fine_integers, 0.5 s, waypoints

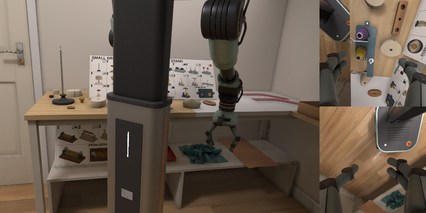R 113 -247 766, 0 0 -100, 0 100 0, 59, tips 0 -39 145, 12 38 146, -12 38 146. L 446 247 982, 0 1 -100, 71 70 1, 110, tips 0 64 146, 12 -63 147, -12 -63 147. Base. Camera -769 -399 1151, 87 42 -27, 45 -89 6
11284,-24704,76637,1,-31391,-33,5936,0,-3887,14545,1152,3759,14638,-1151,3759,14638,44628,24655,98212,-12142,-28933,-118,10960,0,6410,14588,1151,-6260,14696,-1152,-6262,14690,0,0,0

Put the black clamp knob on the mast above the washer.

11241,-24618,76674,1,-31384,-19,5979,0,-3917,14548,1151,3794,14642,-1152,3794,14642,39290,33927,98192,-5657,-30912,14,7693,0,5080,14574,1151,-4108,14663,-1152,-4087,14657,20,-2,-1
